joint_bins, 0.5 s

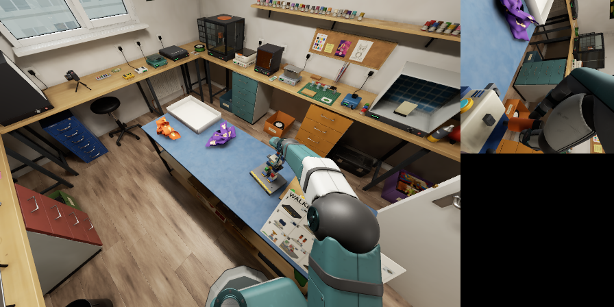R joints -70 52 72 8 -48, 331 704 1052, 53 15 -83, -29 96 -2, 5, tips 15 32 124, 16 60 125, 7 44 67. Torso joints 743. Base. Head 77 52. Camera -43 247 1688, 14 60 -79, 98 -22 0

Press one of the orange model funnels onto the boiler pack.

128 130 128 126 128 0 128 128 128 128 128 128 128 128 128 128 128 128 128 128 128
